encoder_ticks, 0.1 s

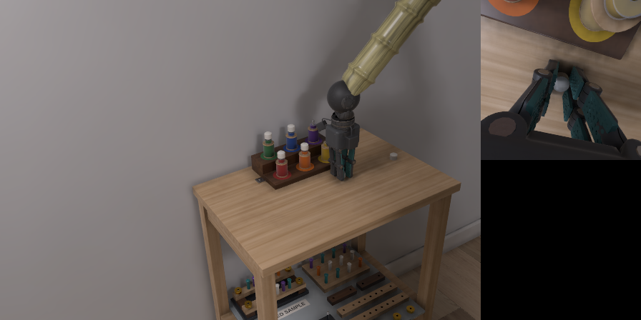R joints 125 12 30 105 -54 -39 70, 711 -64 22, 0 0 -100, -23 -97 0, 18. Torso joints 622. Base. Camera -37 897 776, 68 -54 -50, -66 -75 -8
3465,2184,2385,3244,1429,1607,2842,18,622,0,0,2048

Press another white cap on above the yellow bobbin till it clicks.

3471,2193,2394,3246,1426,1594,2843,8,623,0,0,2048
